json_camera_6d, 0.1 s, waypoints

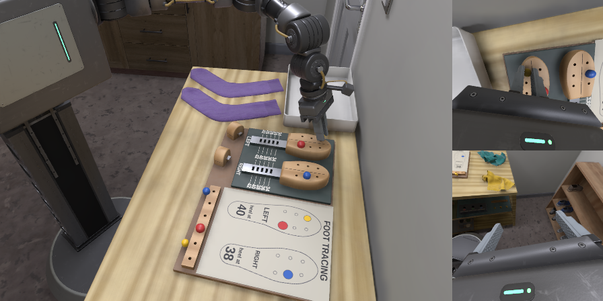R -764 147 427, 71 70 9, -28 39 -87, 110. L 270 -47 973, 30 80 53, -57 59 -57, 15. Base. Camera 1558, -3 -71 -70
{"right": {"position": [-0.764, 0.147, 0.427], "rotation": [0.648, -0.594, -0.477, -0.284, 0.393, -0.875], "gripper": 0.110}, "left": {"position": [0.270, -0.047, 0.973], "rotation": [0.768, 0.124, -0.628, -0.565, 0.592, -0.574], "gripper": 0.015}, "base": [0.000, 0.000, 0.000]}

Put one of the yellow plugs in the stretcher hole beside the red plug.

{"right": {"position": [-0.764, 0.147, 0.428], "rotation": [0.648, -0.594, -0.477, -0.284, 0.393, -0.875], "gripper": 0.110}, "left": {"position": [0.270, -0.042, 0.977], "rotation": [0.768, 0.124, -0.628, -0.566, 0.592, -0.575], "gripper": 0.000}, "base": [0.000, 0.000, 0.000]}
